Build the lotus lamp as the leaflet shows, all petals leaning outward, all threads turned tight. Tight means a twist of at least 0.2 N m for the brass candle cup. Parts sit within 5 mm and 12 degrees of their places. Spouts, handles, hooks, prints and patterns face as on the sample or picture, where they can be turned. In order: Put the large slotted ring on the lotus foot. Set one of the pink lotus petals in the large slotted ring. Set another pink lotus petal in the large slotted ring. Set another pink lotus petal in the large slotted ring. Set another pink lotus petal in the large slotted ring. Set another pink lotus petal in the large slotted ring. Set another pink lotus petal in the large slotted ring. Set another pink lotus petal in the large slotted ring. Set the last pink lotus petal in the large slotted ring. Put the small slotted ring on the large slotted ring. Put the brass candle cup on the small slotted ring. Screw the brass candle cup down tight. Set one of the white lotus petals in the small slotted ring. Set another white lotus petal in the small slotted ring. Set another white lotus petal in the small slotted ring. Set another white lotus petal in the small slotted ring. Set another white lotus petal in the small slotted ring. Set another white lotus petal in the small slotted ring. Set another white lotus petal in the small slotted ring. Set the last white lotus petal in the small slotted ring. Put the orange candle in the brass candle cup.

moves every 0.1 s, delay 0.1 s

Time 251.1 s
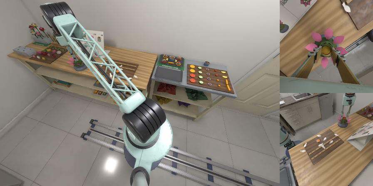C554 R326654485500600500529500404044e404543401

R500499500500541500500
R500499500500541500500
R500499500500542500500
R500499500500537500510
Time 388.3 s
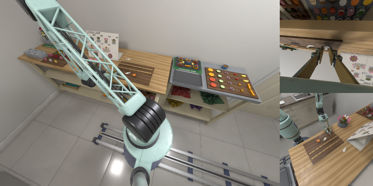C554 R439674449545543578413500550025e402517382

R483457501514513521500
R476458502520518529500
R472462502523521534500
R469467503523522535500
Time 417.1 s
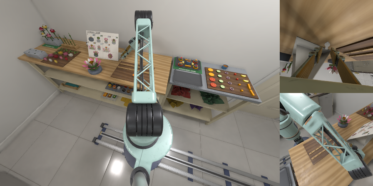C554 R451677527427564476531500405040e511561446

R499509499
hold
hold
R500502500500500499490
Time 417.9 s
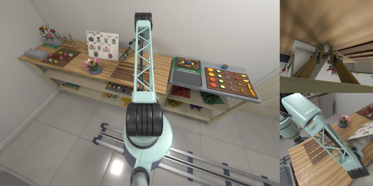C554 R451680527427564476531500405026e511563447

hold
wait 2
R500500500
R500494499
R500485498
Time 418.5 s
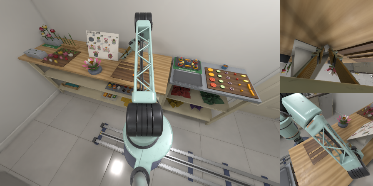C554 R451679527427564476531500405025e511562446

R500474490500501499500
R500470481500501498500
R499475478503502495500
R499484480507504492500
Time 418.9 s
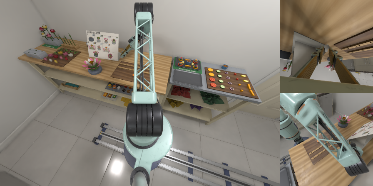C554 R451669520427566481527502404025e510544441

R498490482509504489500
R499492484512504487500
R498493485513503485500
R498494486513502485500
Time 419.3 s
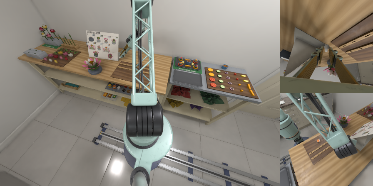C554 R450666514437578498522514403025e505519430

R498494487513501485500
R498495487512501485500
R497495487512500485500
R497496487513499485500
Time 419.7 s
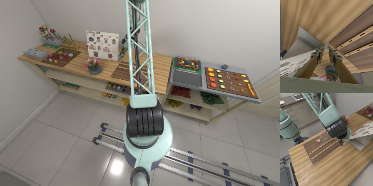C554 R449664508453587514524528407025e496501418

R497497487513498485500
R497496488512498485500
R497497488511498485500
R496498488511497485500
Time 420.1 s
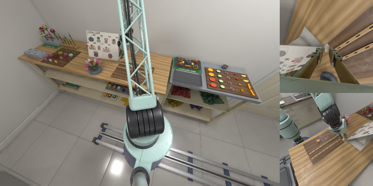C554 R448662503470591529534539414025e486491408

R496498488512496485500
R496499488512496485500
R497500488512496485500
R498501487511496484500
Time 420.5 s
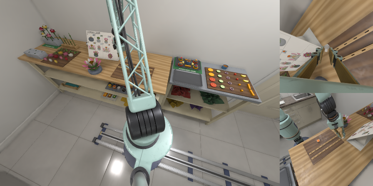C554 R447660498487589543547544424025e475485401

R498503487511496485500
R499504486511495485500
R498502488510495484500
R498502489510495484500
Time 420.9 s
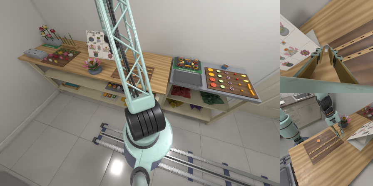C554 R446661493501582557562544435025e464485397

R498502489510496484500
R497502490510495484500
R497502490509495484500
R498502490509495484500
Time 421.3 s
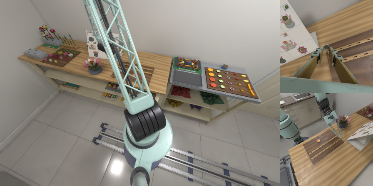C554 R445661488513573567576536446025e453489395

R498502490510495484500
R497503490510495484500
R498503491510496484500
R498503490509496483500
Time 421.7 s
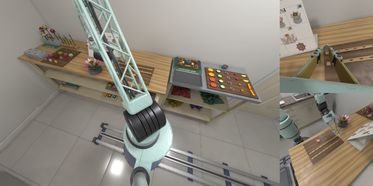C554 R445661484522559577587524456025e441496395

R498503490509495484500
R498504489509495484500
R498505484508495484500
R498506479507495485500
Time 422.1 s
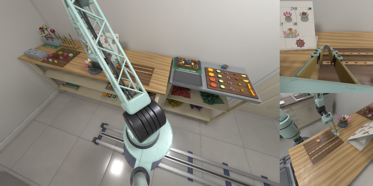C554 R444662478527545585594508466025e429507397

R499514478504497490500
R499523481
R500526488
R500521495
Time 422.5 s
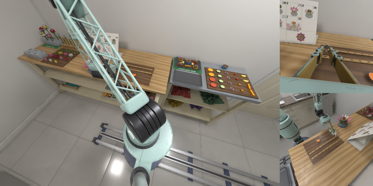C554 R444669471529539588595500469025e419518398

R499512499
R499505500
hold
R500500501500499500500
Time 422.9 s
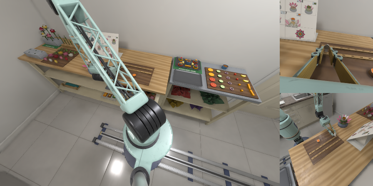C554 R444672470529539587595500469025e417521399

hold
hold
hold
R500501499
R500503499
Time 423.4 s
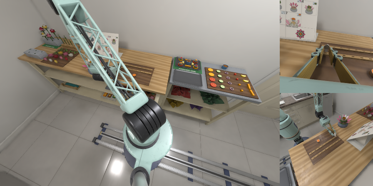C554 R444672470528539588595500469025e417521400

R500504499
R500505500499500501500
R500506499
R500506500
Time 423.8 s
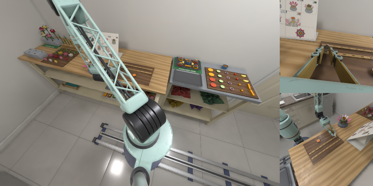C554 R444674470528540587595501469025e417523400

R500506500
R500506500
R500505500
hold
